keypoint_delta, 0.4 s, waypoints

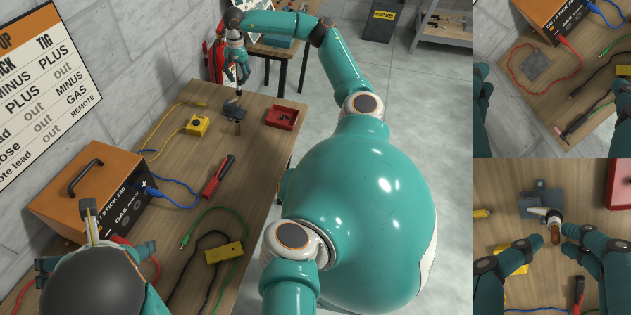R -22 655 921, 1 100 0, 91 -1 -42, 18, tips 0 -18 145, 12 17 146, -12 17 146. L -222 417 149, -45 80 41, 88 31 36, 126, tips 0 75 145, 12 -74 147, -12 -74 147. Base. Camera 840, -3 78 63, 100 3 0

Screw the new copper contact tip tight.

R506500499498499460502499536t500500500i500500500m500500500 L500500500 B500500500
